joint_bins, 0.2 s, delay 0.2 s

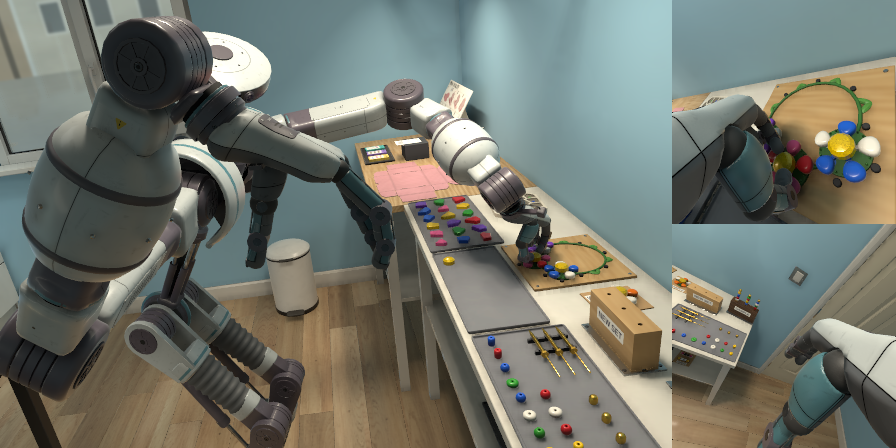R joints 16 82 65 97 87 -105 0, 474 -703 1299, 0 0 -100, 100 0 0, 119, tips 21 -14 152, 30 130 154, 6 130 155. L joints 127 20 -116 86 66 -87 122, 845 83 876, -1 1 -100, -61 -79 -1, 12, tips 23 -35 133, 26 -80 135, 8 -54 88. Torso joints 409. Camera 610 -1231 1546, -19 91 -37, 98 15 -13

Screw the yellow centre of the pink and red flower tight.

128 128 128 128 128 128 128 255 128 128 128 128 128 128 128 128 128 130 143 125 135 122 178 63 0 128 128 128 128 128 128 128 128 128 128
